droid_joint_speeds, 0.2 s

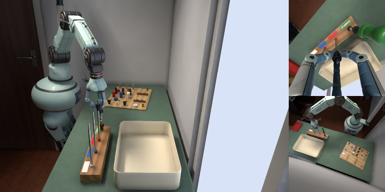R joints 57 41 73 4 65 -79, 331 -505 264, 0 1 -100, 94 34 0, 21, tips 0 -18 146, 17 9 146, -16 9 146. Torso joints 319. Base. Camera 528 -1519 776, 3 91 -41, 100 -2 3

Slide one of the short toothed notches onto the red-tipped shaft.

[0.21, 0.02, 0.24, 0.59, -0.28, -0.52, 0.96, 0.000, 0.000, 0.000, 0.000, 0.000, 0.000, 0.000, 0.000, 0.000, 0.000, 0.000, 0.000, 0.00]
